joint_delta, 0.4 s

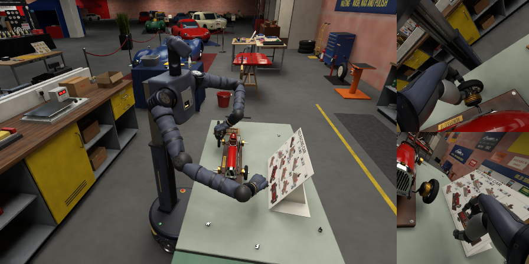R joints 40 29 -21 47 105 -77 -91, 618 -231 89, 15 50 -85, 27 81 53, 35, tips 15 13 124, 14 81 126, 6 43 74, -10 40 66, -22 39 59. L joints 74 42 -104 114 110 -75 -99, 282 131 101, -6 -2 -100, 96 27 -7, 4, tips 16 -34 124, 16 -60 125, 6 -45 63, -10 -43 56, -22 -42 51. Torso joints 814. Base. Camera 700 -1112 892, -37 79 -49, 91 41 -3

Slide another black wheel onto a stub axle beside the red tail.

Rt500500500i500500500m500500500r500500499l501500499 L504501503504503497504503t499502501i499497500m500501508r500502508l501502506 B500500500
